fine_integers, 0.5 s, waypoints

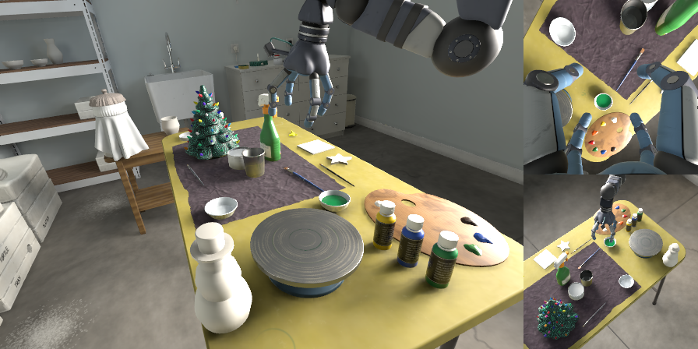R 179 -261 983, 13 -20 -97, -99 7 -15, 107, tips 0 -63 147, 60 0 147, 0 60 147, -60 0 147. Camera 487 323 1153, -29 -84 -45, -93 37 -8
17940,-26098,98253,20837,-22688,3681,10661,0,-6257,14710,6007,1,14680,-1,6004,14681,-6002,0,14682

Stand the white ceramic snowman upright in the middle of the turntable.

28295,-16210,98253,25358,-18359,5132,10608,0,-6180,14703,6060,1,14694,-1,6058,14695,-6056,0,14696
